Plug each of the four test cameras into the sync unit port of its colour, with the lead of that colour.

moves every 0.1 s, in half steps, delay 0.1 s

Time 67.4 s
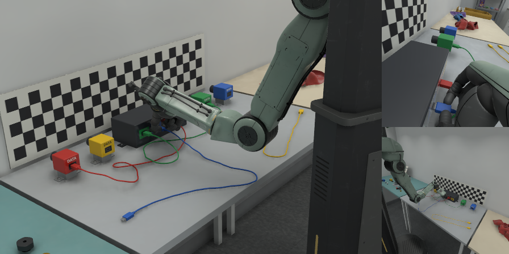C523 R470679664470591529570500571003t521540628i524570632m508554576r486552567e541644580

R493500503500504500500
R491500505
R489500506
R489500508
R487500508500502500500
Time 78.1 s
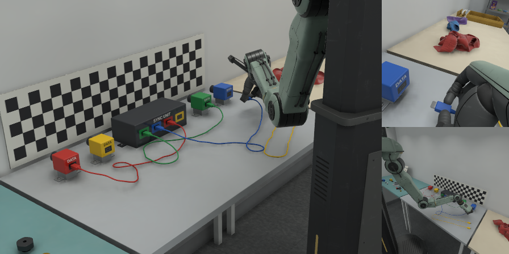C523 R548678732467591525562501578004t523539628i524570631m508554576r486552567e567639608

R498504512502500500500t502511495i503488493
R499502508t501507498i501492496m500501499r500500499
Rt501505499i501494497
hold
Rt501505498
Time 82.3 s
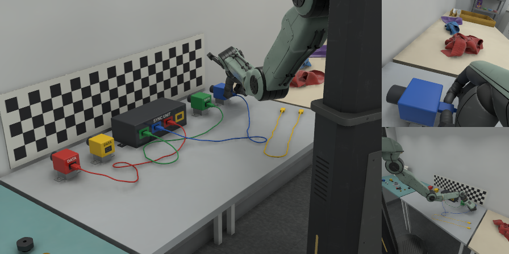C523 R533679747473592530573499568002t520541627i524571631m508554576r486552567e555625625

R489496508
hold
Rt507522489i505476484
R489496506t503510496i502488494
R491496505t500499500i500499500
R493496503i500501500
R496498501t501499500
Rt501499500i500500499
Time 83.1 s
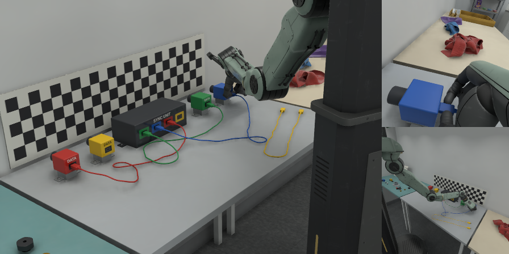C523 R533679748473591530573499568004t519540627i524572632m508554576r486552567e555625625

R500500498t500498500i500501499
R503500496t500494500i499506499m500499502r500499502
Rt501494501i499507499m500499507r500498506
Rt502497501m500500507r500499506
Ri500501500m500500507r500499507
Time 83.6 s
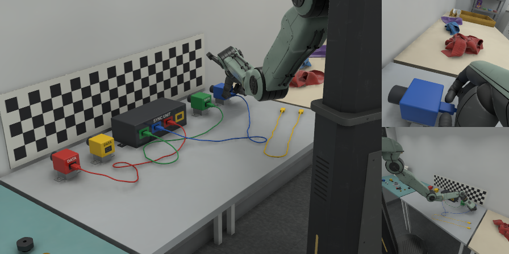C523 R533679747473591530573499569012t520534628i523578631m508553579r487551570e555626625

R505494497i500499500m500500507r500499506
R507488493t501500500r500498505
R514476488m500500503
R523462483500500502500
R543462470500516502500
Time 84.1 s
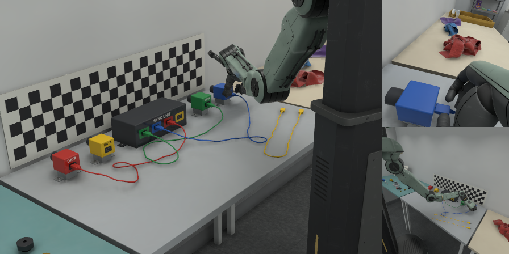C523 R535676746473591530573499569013t522534628i523579631m508552589r487548579e556628623

R566474456498538502500
R579490448500556502500
R583506446500566500500
R581518448500570498500
R581522450500574498500
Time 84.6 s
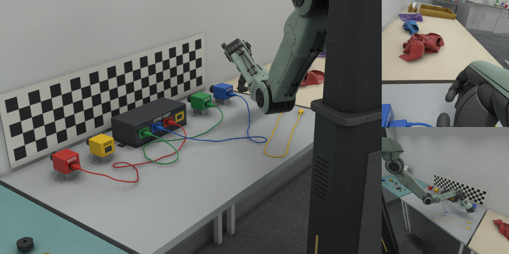C523 R553671734484591539593501536013t522534628i523579631m508552589r487548579e559633616

R581524450500572498500
R583526450500566498500
R569522458498550500500
R547516471498532500500
R527510484498518498500
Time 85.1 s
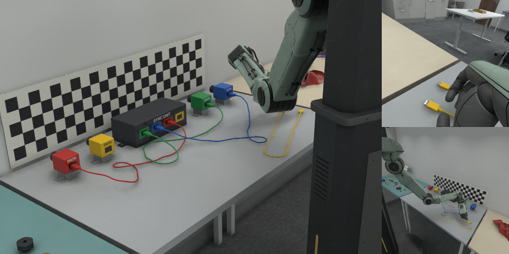C523 R575677721509590542597501477013t522534628i523579631m508552589r487548579e561632618

hold
hold
R504514513
R508528528
R509540534500498500500
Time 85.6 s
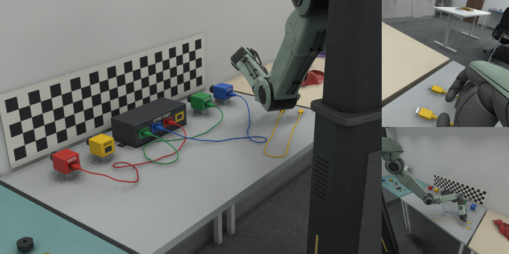C523 R579679720513591540595500469013t522534628i523579631m508552589r487548579e561631619

R509546532
R507538521
R502522510
R502510502
R500504500
